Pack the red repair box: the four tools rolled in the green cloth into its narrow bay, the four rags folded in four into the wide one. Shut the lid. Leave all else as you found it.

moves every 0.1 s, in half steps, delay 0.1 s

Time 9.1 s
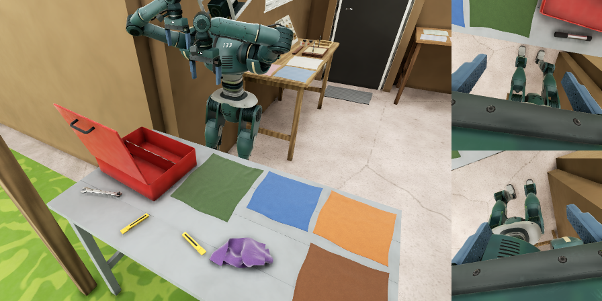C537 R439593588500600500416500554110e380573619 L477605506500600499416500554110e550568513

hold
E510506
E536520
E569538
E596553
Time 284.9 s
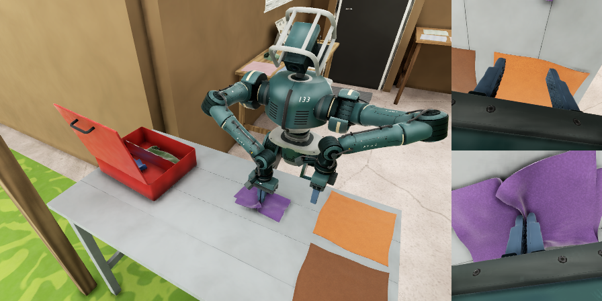C537 R531707438499600500418500557004e485620487 L579680417500600500554500584060e652609422

E439506
hold
hold
hold
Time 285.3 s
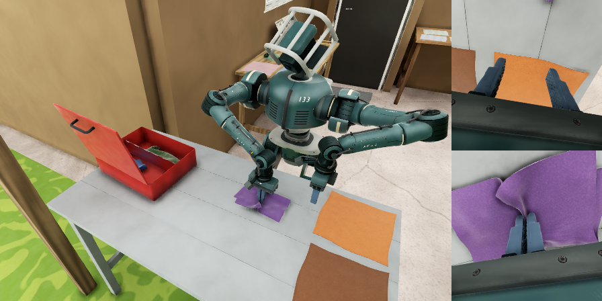C537 R531707438499600500418500557004e485620487 L579680417500600500554500584060e652609422

hold
hold
hold
R500478500
R500454500
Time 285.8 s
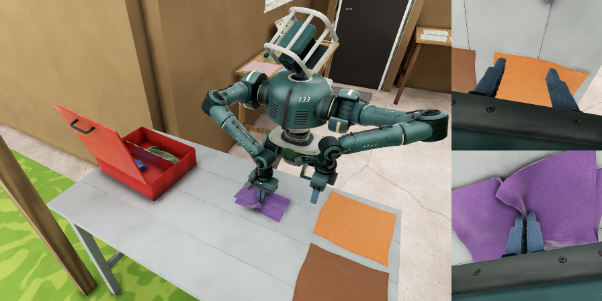C537 R531706438500600500418499557004e485619487 L579680417500600500554500584060e652609422

R498442499
R497442501e496466514
R496442500e496466514
R493442500e493472515
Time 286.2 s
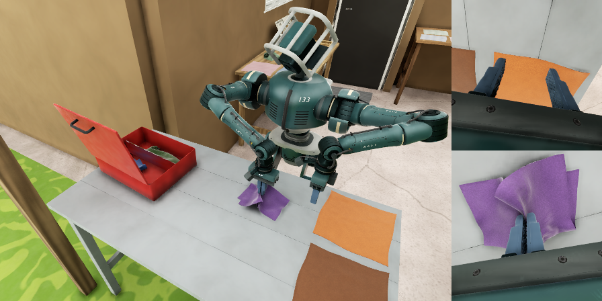C537 R531694438499600500418500557004e484612490 L579680417500600500554500584060e652609422

R484440499e490470520
R474438500e485470524
R458432500e479472529
R444432498e474474533
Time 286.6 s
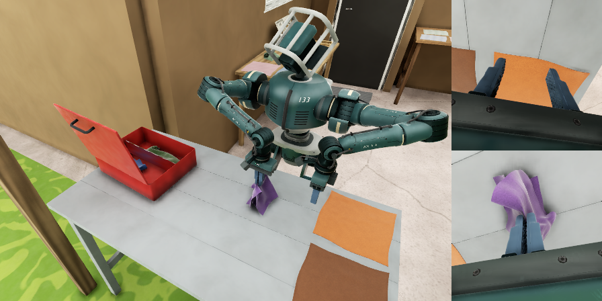C537 R525680438500600500418500557004e480606495 L579680417500600500554500584060e652609422

R437434498e473478535
R436436497e476480535
R434438499e479482534
R433438498e480484532
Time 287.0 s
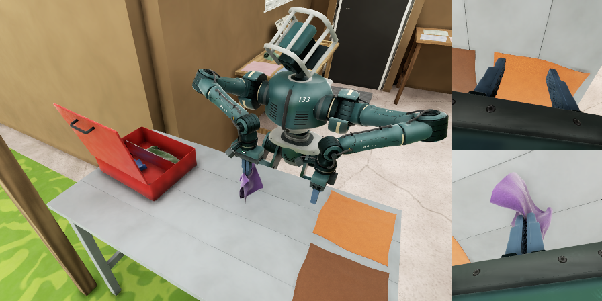C537 R511666438500600500418500557004e475602502 L579680417500600500554500584060e652609422

R430444499e482488529
R426452501e480492528
R424464504e481496526
R422474503500500500500e482500524
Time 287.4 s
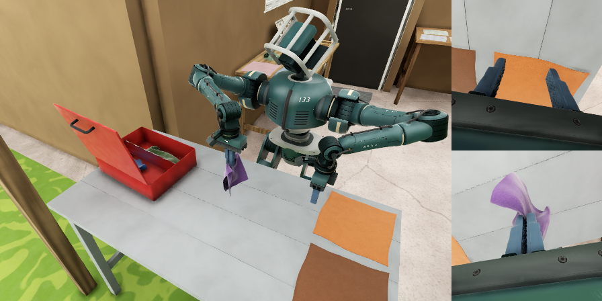C537 R496655438500600500418500557004e471600508 L579680417500600500554500584060e652609422

R421482505e482506522
R421488505e481506519
R419492506e482508517
R420492507e486508515
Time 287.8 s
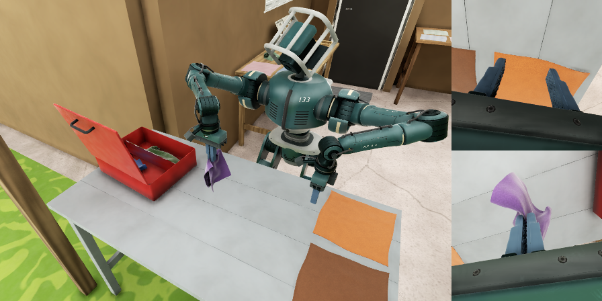C537 R479652439500600500418500557004e467601513 L579680417500600500554500584060e652609422

R420492507e488510511
R421490505e490508508
R421490505500500500500e492508505
R426492505e496508500
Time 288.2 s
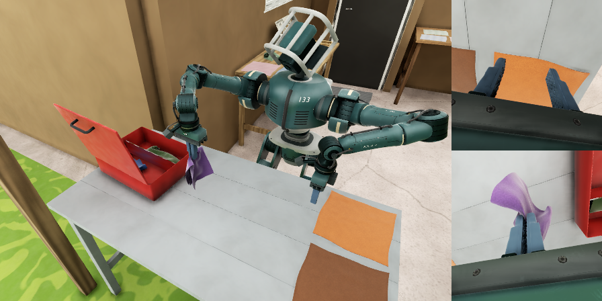C537 R461650440500600500418500557004e465603515 L579680417500600500554500584060e652609422

R453496504
hold
hold
hold
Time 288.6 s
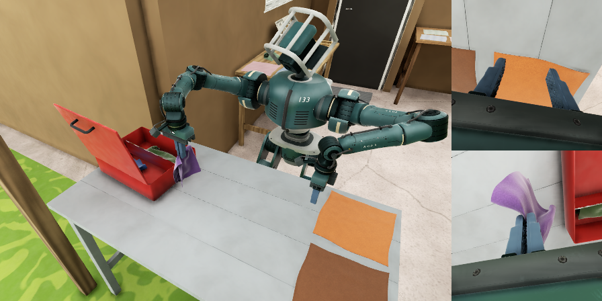C537 R455650441500600500418500557004e464604515 L579680417500600500554500584060e652609422

R500500500
hold
hold
hold
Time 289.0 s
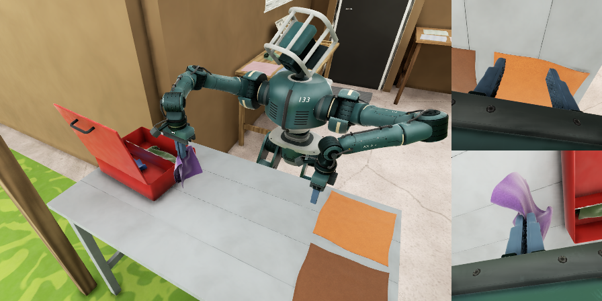C537 R455650441500600500418500557004e464604515 L579680417500600500554500584060e652609422

hold
hold
hold
hold
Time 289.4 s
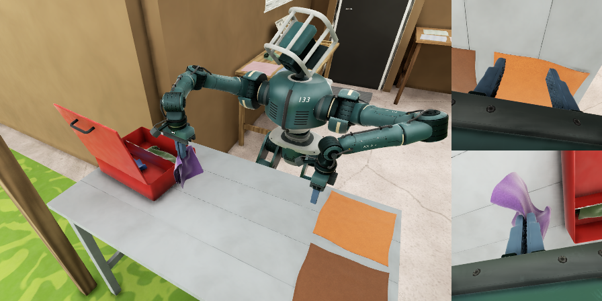C537 R455650441500600500418500557004e464604515 L579680417500600500554500584060e652609422

hold
B500497500
B500492500
B500485500
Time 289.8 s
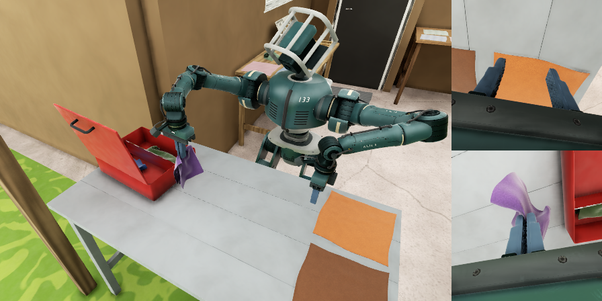C537 R455650441500600500418500557004e463604515 L578680417500600500554500584060e651609422

B500479500
B500474500
B500470500
B500468500
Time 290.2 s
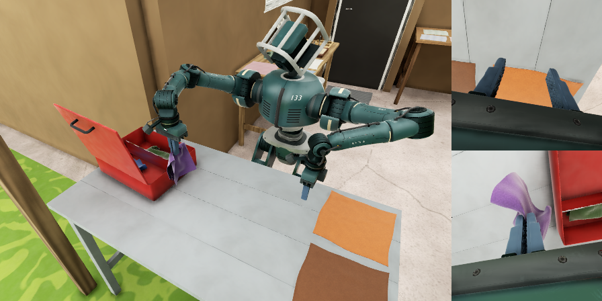C537 R445650447500600500418500557004e454604521 L569680423500600500554500584060e642609428

B500466500
B500465500
B500465500
B500467500
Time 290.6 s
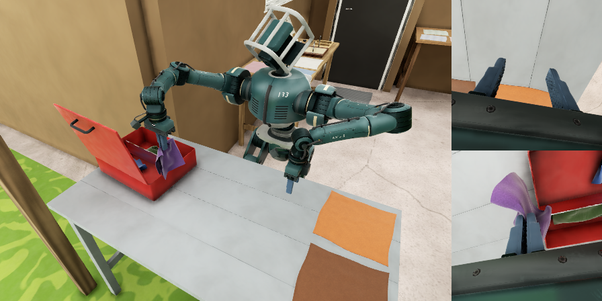C537 R433650456500600500418500557004e442604529 L556680431500600500554500584060e630609436

B500471500
B500476500
B500481500
B500487500
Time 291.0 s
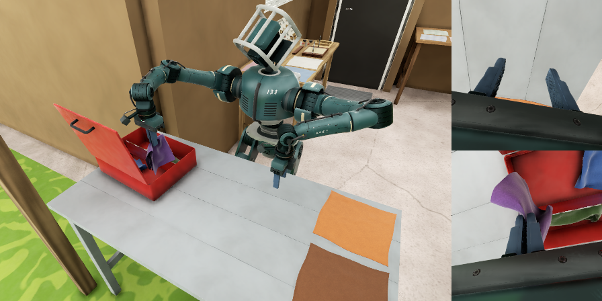C537 R424650462500600500418500557004e433604535 L547680437500600500554500584060e620609442

B500494500
hold
hold
hold
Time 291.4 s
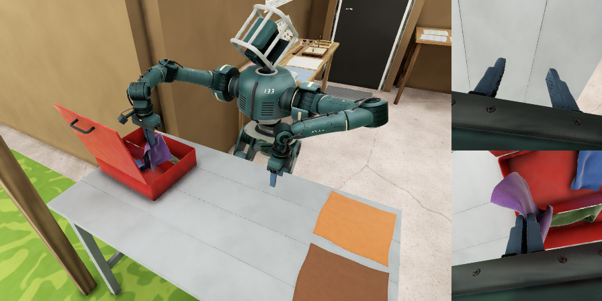C537 R423650462500600500418500557004e431604536 L546680438500600500554500584060e619609443

hold
hold
hold
hold
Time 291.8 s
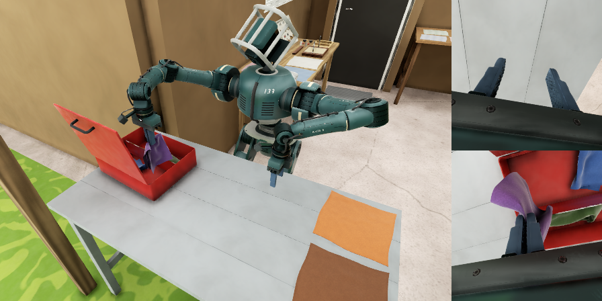C537 R422650462500600500418500557004e431604536 L546680438500600500554500584060e619609443

hold
hold
hold
hold
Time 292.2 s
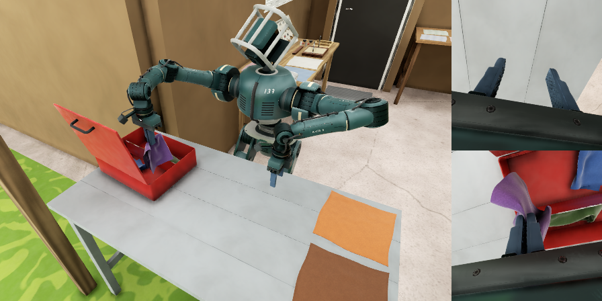C537 R422650462500600500418500557004e431604536 L546680438500600500554500584060e619609443

hold
hold
hold
hold
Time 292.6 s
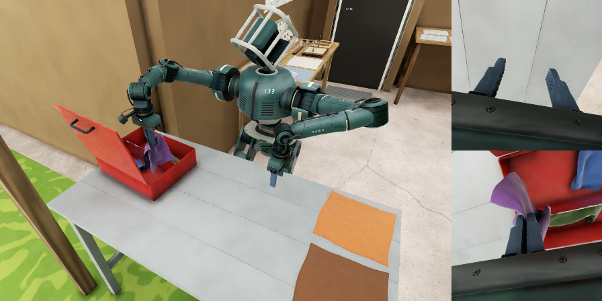C537 R422650462500600500418500557004e431604536 L546680438500600500554500584060e619609443

hold
hold
hold
hold
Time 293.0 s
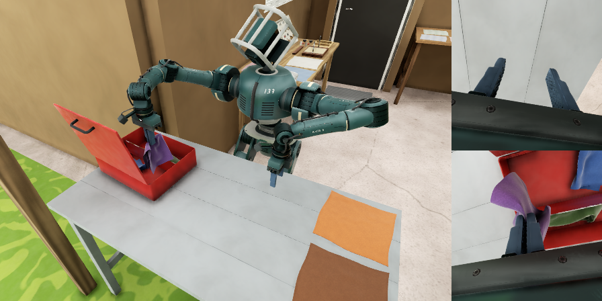C537 R422650462500600500418500557004e431604536 L546680438500600500554500584060e619609443

hold
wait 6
R496524500
R490548501
R487558501
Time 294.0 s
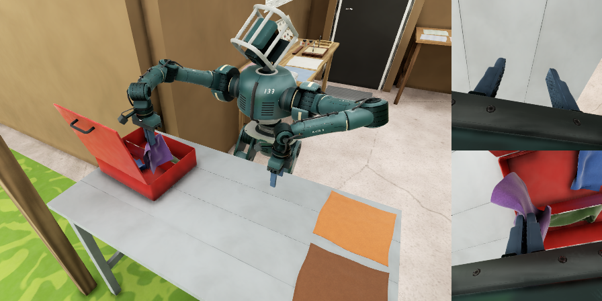C537 R422653462500600500418500557004e430606536 L546680438500600500554500584060e619609443

R490556501
R497554498
R503550495
R511546490e500512496
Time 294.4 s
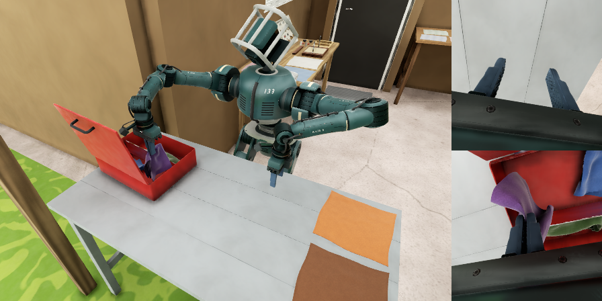C537 R420665462500600500418500557004e428611536 L546680438500600500554500584060e619609443

R516542489
R519540488
R516540489
R513538491
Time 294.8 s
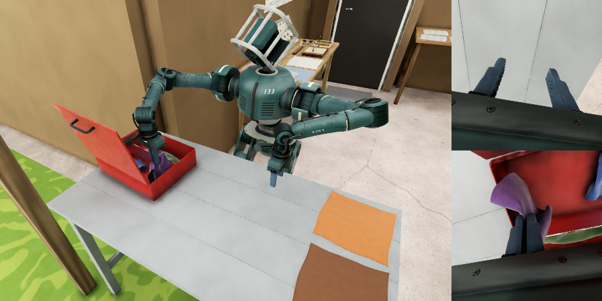C537 R424674460500600500418500557004e428614534 L546680438500600500554500584060e619609443

R508534495
R503532499
R499534502498500499500
R489528507498500496500
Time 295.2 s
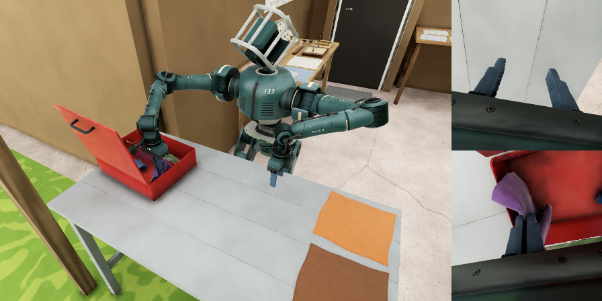C537 R425682459500600500418500557004e428618533 L546680438500600500554500584060e619609443

R478520512496500495500
R471512517494500491500e484506525
R467508522494500491500
R464504524494500491500
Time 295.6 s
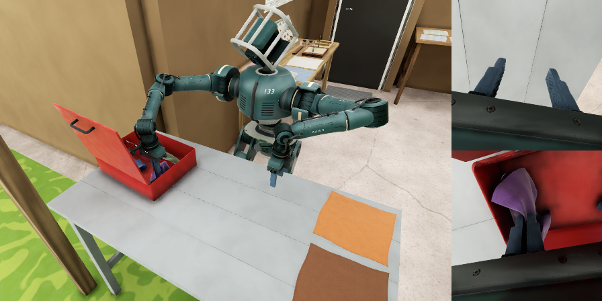C537 R420686462505600497418506557003e425620538 L546680438500600500554500584060e619609443

R465504523493500489500
R465504523493500489500
R464506524494500491500
R465508523492500490500
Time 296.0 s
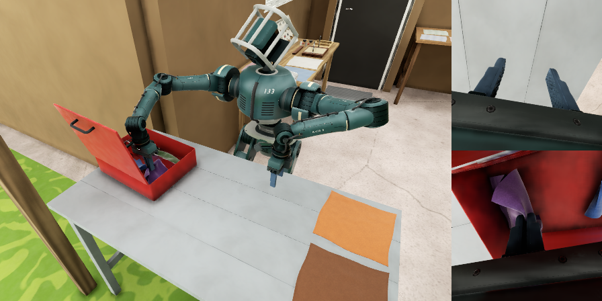C537 R413687467512599492418515556003e421623545 L546680438500600500554500584060e619609443

R466510521491500487500
R469518519491500487500
R472524518491500487500
R475528517490500486500
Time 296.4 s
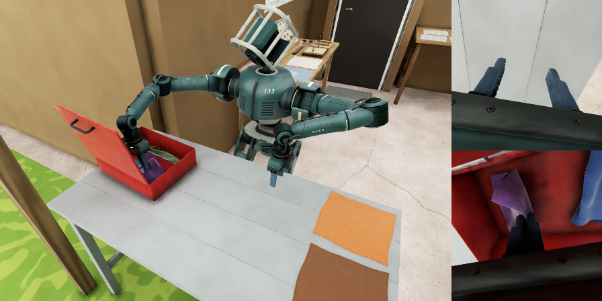C537 R406690472521597486420525555003e419628550 L546680438500600500554500584060e619609443

R477528514489500484500
R476532516491500485500
R477532514490500486500
R476530516490500486500
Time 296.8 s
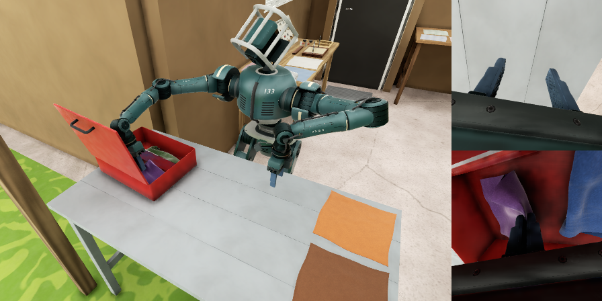C537 R400696475531593479424538552003e418634552 L546680438500600500554500584060e619609443

R479528515490500486500
R487518509494500491500e501510498
R495506504
hold
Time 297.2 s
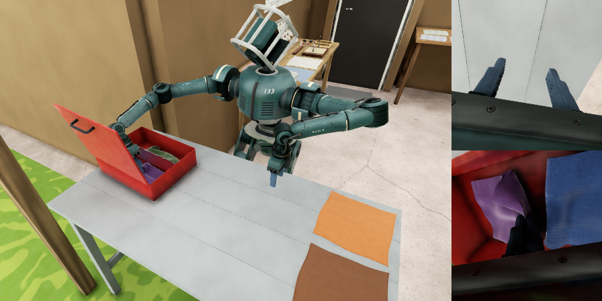C537 R397701478538588473427547550003e418637552 L546680438500600500554500584060e619609443

hold
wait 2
R501500498
hold
R501500498
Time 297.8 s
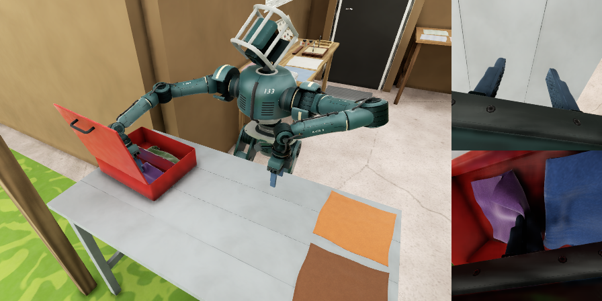C537 R397701478538589474427546550003e418637552 L546680438500600500554500584060e619609443

hold
hold
R499500502494500491500
R496502502489500484500
R495504504488500481500
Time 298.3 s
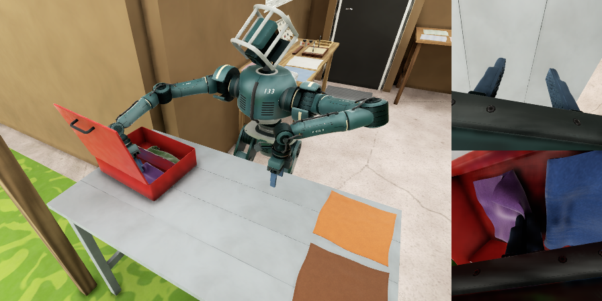C537 R396701478543585470430553548003e418639552 L546680438500600500554500584060e619609443

R496502502488500481500
R496500502487500483500
R496500502489500484507
R496498502493500489500
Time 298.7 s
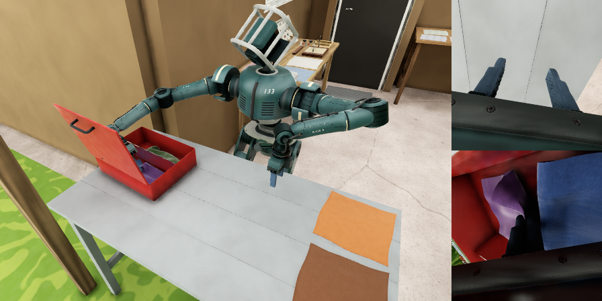C537 R396701479554576463438565543006e420644549 L546680438500600500554500584060e619609443

R497496501498500496514
R496494502
R496492502500500500504
R486484510502500504500
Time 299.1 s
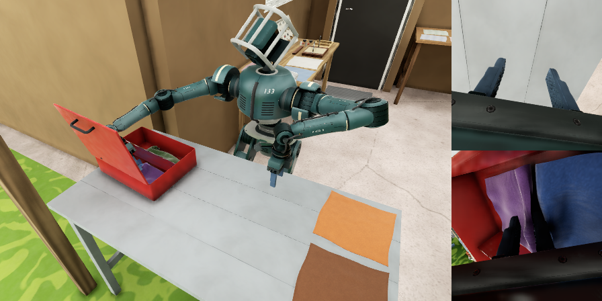C537 R395700479555574462439567542023e420644548 L546680438500600500554500584060e619609443

R476474516506500509503
R472470518509500513500
R476466516509500515504
R491460511513500520500
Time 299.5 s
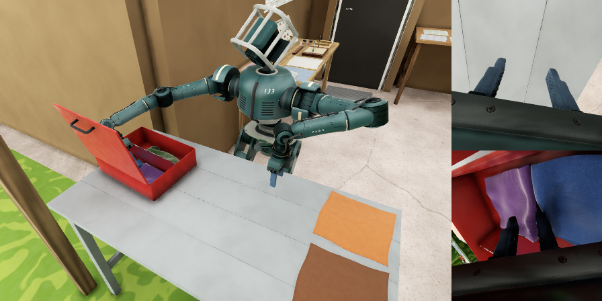C537 R390694482549581466433559546030e419639550 L546680438500600500554500584060e619609443

R507454504519500526505
R517452499521500530500e494442529
R521452497520500532506e497440520
R528452494521500530500
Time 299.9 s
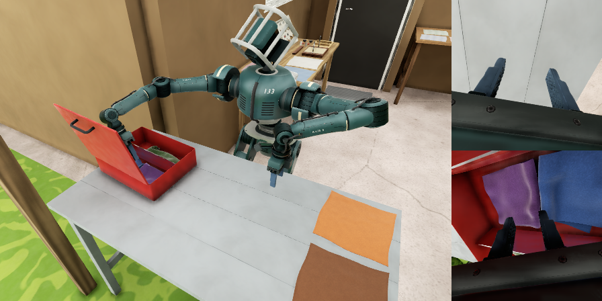C537 R392684482530593479423537553041e417627556 L546680438500600500554500584060e619609443

R537452490521500530509
R557456481520500529500
R571460474519500526510
R580464470517500522500
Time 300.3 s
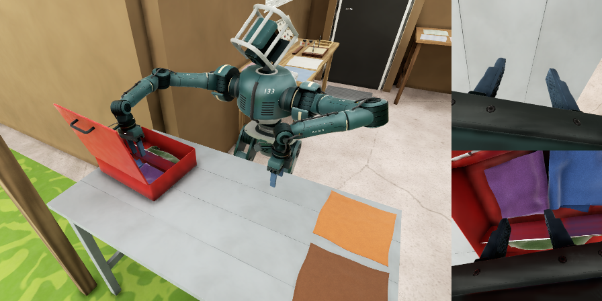C537 R404675479510599493418512556059e419618554 L546680438500600500554500584060e619609443

R577468471515500521500e522460462
R549480481509500513500e517470473
hold
hold
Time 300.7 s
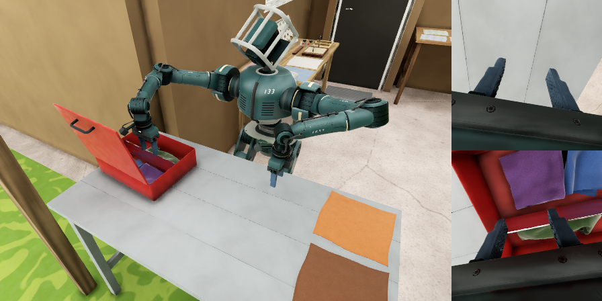C537 R415670474499600500418499557060e422612549 L546680438500600500554500584060e619609443

hold
E501500
E514499
E539497
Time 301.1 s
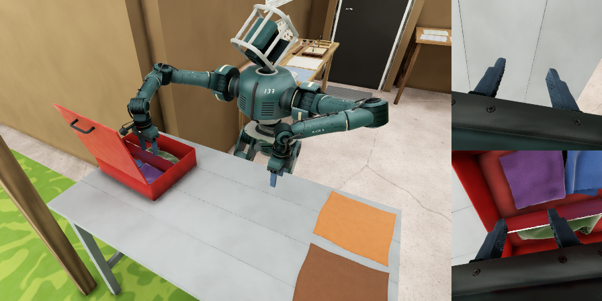C537 R414670474500600500417500556060e422612549 L546680438500600500554500584060e619609443

E571495
E602494
E629492
E647491
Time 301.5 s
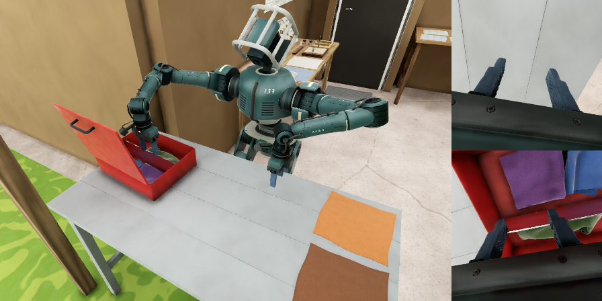C537 R414670474500600500417500556060e422612549 L546680438500600500554500584060e619609443

E656490
E656490
E644491
E624492
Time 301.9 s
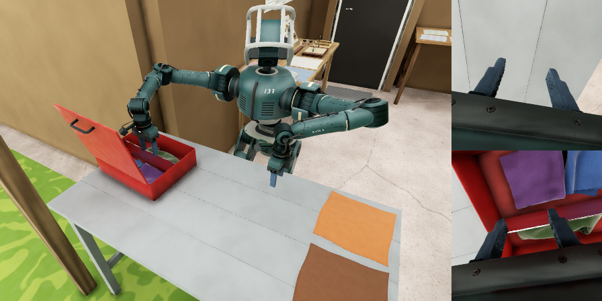C537 R414670474500600500417500557060e422612549 L546680438500600500554500584060e619609443

E596494
E561496
hold
hold
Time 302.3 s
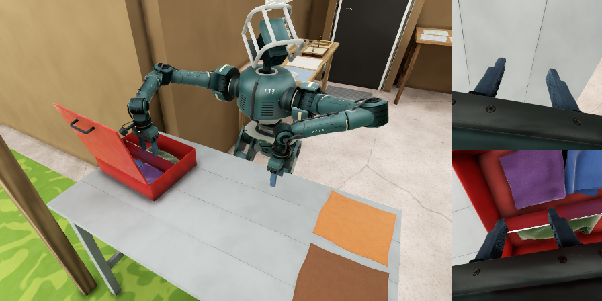C537 R414670474500600500417500557060e422612549 L546680438500600500554500584060e619609443

hold
hold
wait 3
B500502500
B500504500
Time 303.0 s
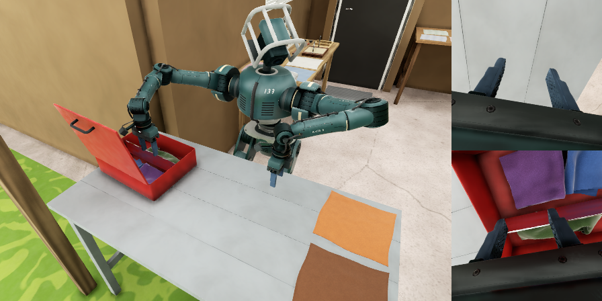C537 R414670474500600500417500557060e422612549 L546680438500600500554500584060e619609443

B499508500
B499512500
B499516500
B499520500
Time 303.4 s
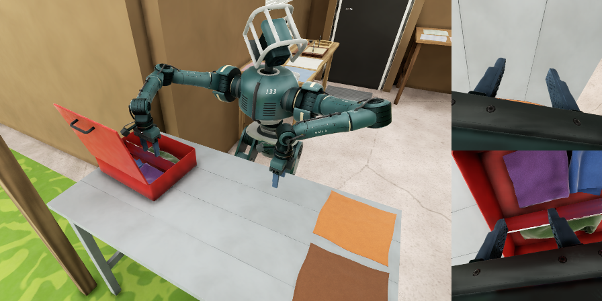C537 R418670473500600500417500557060e427612546 L549680436500600500554500584060e623609441

B499523500
B498526500
B498529500
B498531500
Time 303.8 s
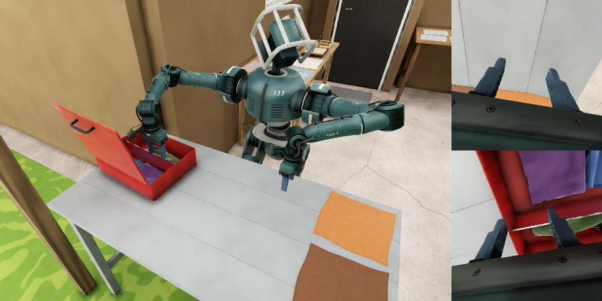C537 R427670467500600500417500556060e436612541 L558680431500600500554500584060e633609435

B498533500
B498535500
B498537500
B497538500
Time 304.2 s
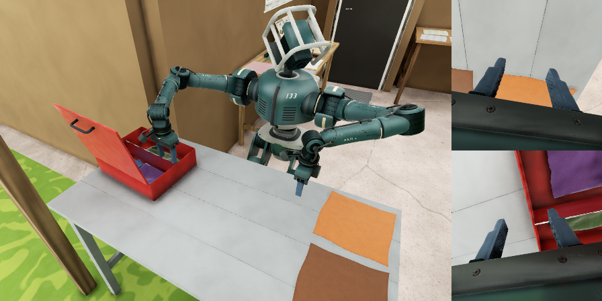C537 R439670460500600500417500557060e449612534 L571680424500600500554500584060e646609428

B497538500
B497538500
B498539500
B498539500
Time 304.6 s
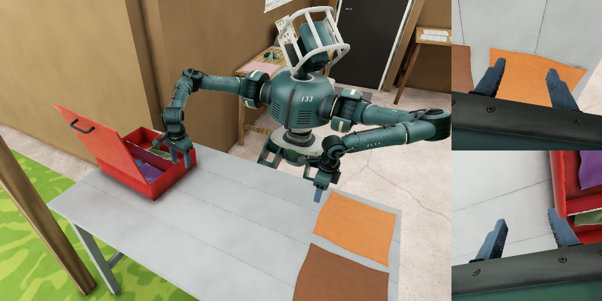C537 R454670452500600500417500557060e464612525 L585680416500600500554500584060e661609420

B498537500
B497536500
B497535500
B498533500
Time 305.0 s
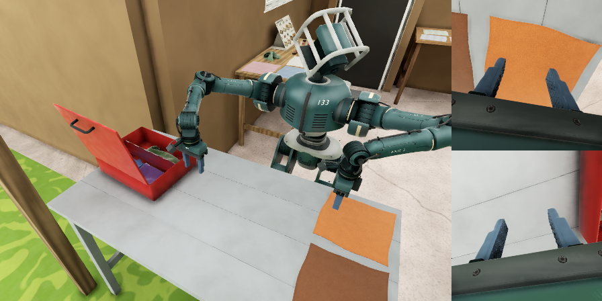C537 R468670444500600500417500557060e478612518 L599680408500600500554500584060e675609412

B498531500
B498528500
B498525500
B499521500
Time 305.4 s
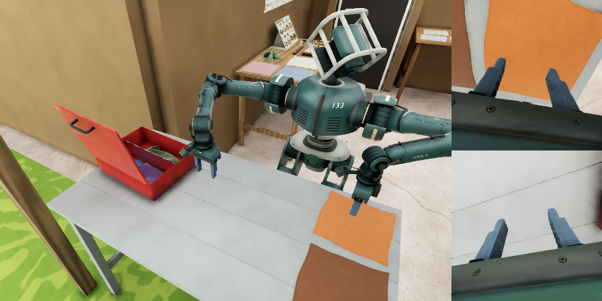C537 R479670438500600500417500557060e488612512 L611680402500600500554500584060e685609406

B499518500
B499515500
B499511500
B500507500
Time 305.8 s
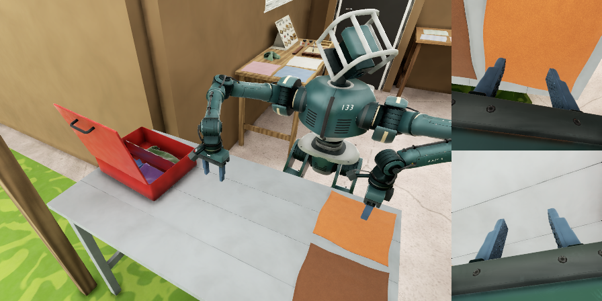C537 R486670434500600500417500556060e494612508 L617680398500600500554500584060e691609403

hold
B500501500
B500501500
B500502500
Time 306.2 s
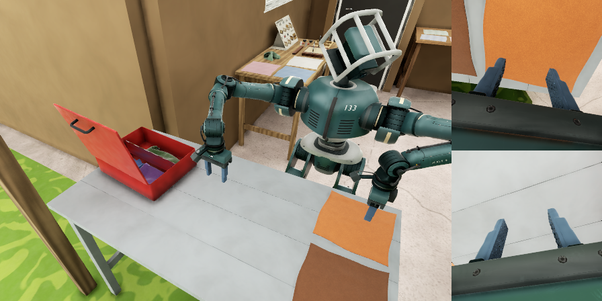C537 R487670434500600500417500557060e495612508 L618680397500600500554500584060e692609402

B500503500
B499504500
B499505500
B500506500
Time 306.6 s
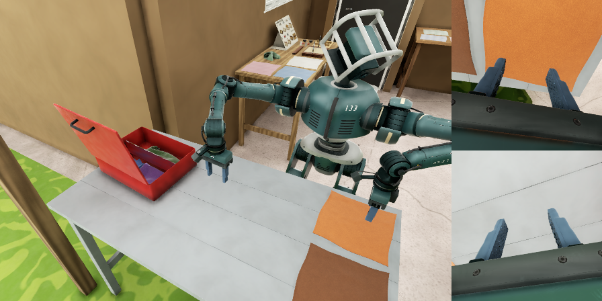C537 R488670433500600500417500556060e496612507 L620680397500600500554500584060e693609402

B500507500
B500508500
B499508500
B499508500
